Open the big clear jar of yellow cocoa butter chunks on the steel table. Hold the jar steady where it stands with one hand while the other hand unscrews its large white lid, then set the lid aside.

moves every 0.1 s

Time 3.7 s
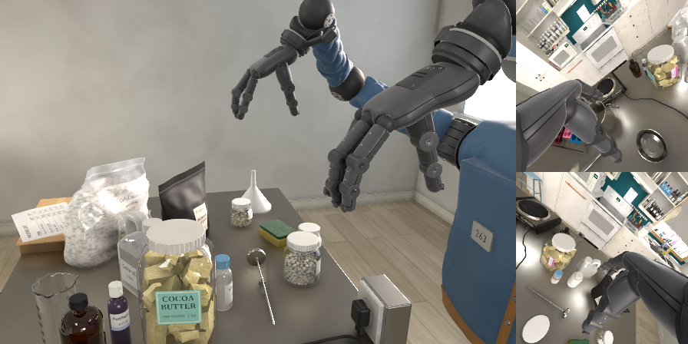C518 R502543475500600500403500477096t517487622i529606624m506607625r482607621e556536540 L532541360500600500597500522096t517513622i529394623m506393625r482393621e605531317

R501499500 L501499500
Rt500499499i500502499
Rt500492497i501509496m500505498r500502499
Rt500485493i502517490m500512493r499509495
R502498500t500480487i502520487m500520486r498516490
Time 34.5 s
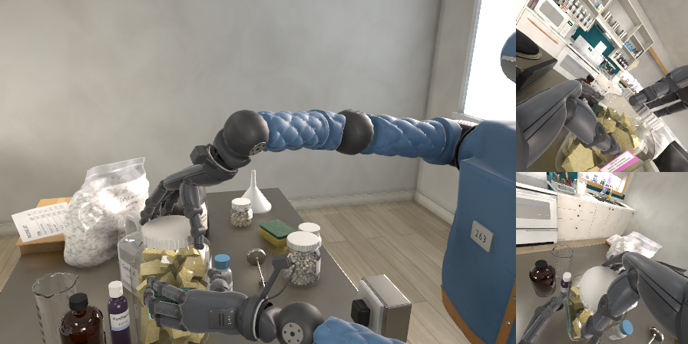C518 R460585420480596480424498565096t517484620i530611621m506612622r482607620e546552468 L466604409452512587588504547091t517505624i528400625m506394625r483402621e582605349

Rt500505502i500501499m500502498r501490502
Rt500501501i500503498
Rt499505502i500502498r500499500
Rt499509502i500502498m500501500
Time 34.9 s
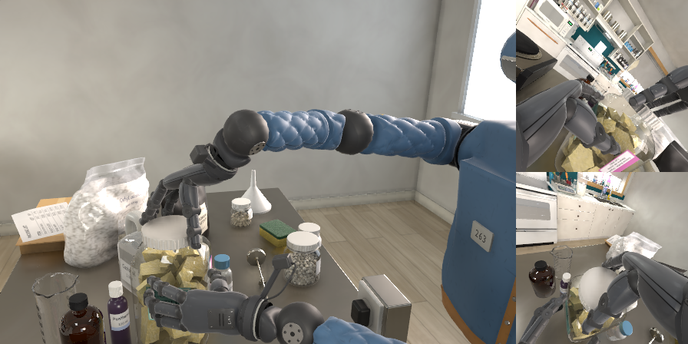C518 R460585420480596480424497565096t517489623i530611621m506615620r482604620e546552468 L466604409453512587588504547091t517505624i528400625m506394625r483402621e582605349

Rt500502500i499494502r500501501
Rt500509502i499487505m500496501r500501501
Rt501521504i499481506m500492502
Rt501523503i499481505r500496501
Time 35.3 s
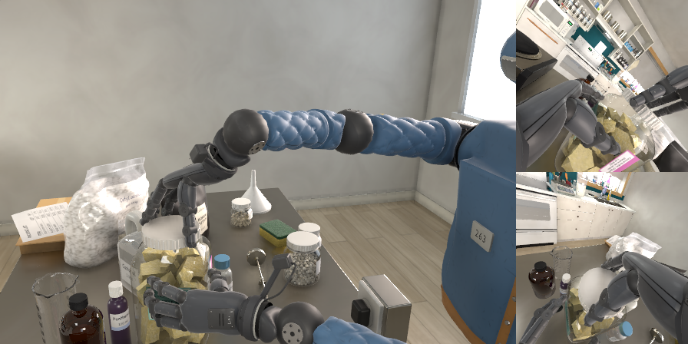C518 R460584420479596480424497565094t517498625i529608623m506611621r482605621e546552468 L466604409453512587588504547091t517505624i528400625m506394625r483402621e582605349

Rt500522502i498478505m500492502
R505502499500498499500t500522502i498476506m500491503
R507501498500494499500t501522501r500497501 L501498501
R507501498500487499500t501524501i498475505m500491502 L501498502
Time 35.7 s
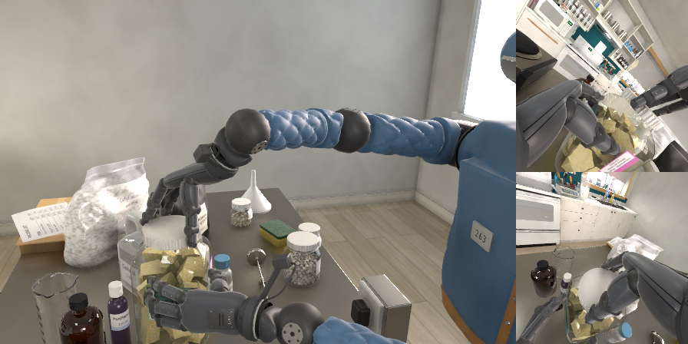C518 R460584420480596480420496560092t517500625i529608623m506610622r482604622e545552470 L466604409453512587588504547092t517506624i528400625m506394625r483402621e582605349

R508502498500480498500t501525501 L500498502
R508502498499474498500t501526501i498474505m500490501e491502534
R508501498499470499500t501526501i498472506r500496501
R508501498499468499500
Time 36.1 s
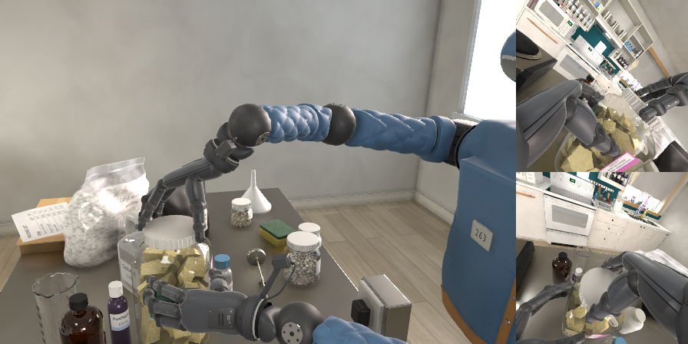C518 R461584421489596475403496525092t516501625i529608623m506611622r482604622e541552486 L466603409453512587588504547093t517507623i528400625m506394625r483402621e582604349

R506501499499467498500
R506502499500467498500
R506502499500468499500
R506502499499469499500
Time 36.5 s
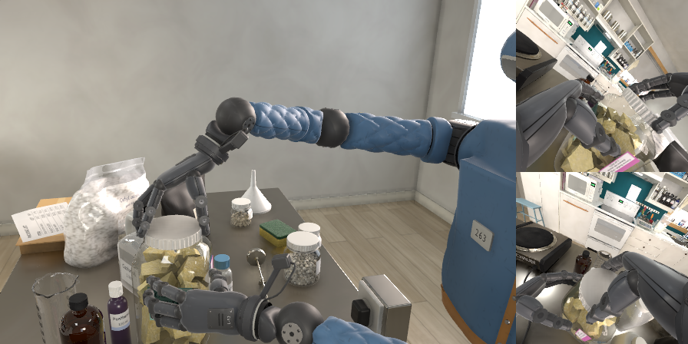C518 R462584421502596473403496478092t514500625i529607623m506611622r482604622e539556495 L466603409453512587588504547094t517507623i528400625m506394625r483402621e582604349

R505502499500471498500t505527501i498473506
R504502499500477498500 L501499501
R505502499500484499500 L502498501
R505501499500490499500 L502498501
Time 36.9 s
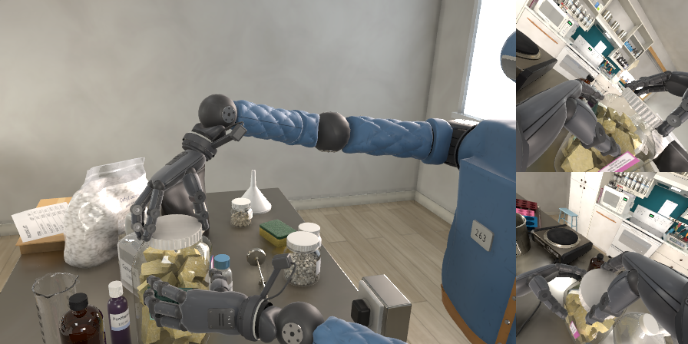C518 R462584422510596474413496451092t515499625i529606623m506610622r482603622e539558492 L466603409453512587588504547093t517507623i528400625m506394625r483402621e582605349

R505500498
R505498498 Lt501495501
R506497498
R506497498t505529501m500492501r499497500
